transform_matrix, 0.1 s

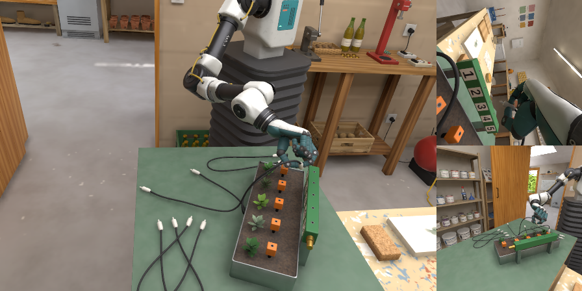R 594 -401 195, 72 -24 -65, 56 76 34, 0, tips 20 36 105, 19 57 107, 7 45 63, -10 43 56, -22 42 50. Base. Camera 1024 -1020 701, -66 52 -54, 57 82 9
matrix: -0.416 0.557 0.718 0.594 0.609 0.758 -0.235 -0.401 -0.675 0.340 -0.655 0.195; gripper: 0.000; thumb: 0.020 0.036 0.105; index: 0.019 0.057 0.107; middle: 0.007 0.045 0.063; ring: -0.010 0.043 0.056; little: -0.022 0.042 0.050
base: 0.000 0.000 0.000

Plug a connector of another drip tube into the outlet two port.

matrix: -0.482 0.386 0.787 0.603 0.425 0.888 -0.175 -0.387 -0.766 0.250 -0.592 0.196; thumb: 0.022 0.055 0.093; index: 0.023 0.038 0.094; little: -0.022 0.042 0.051
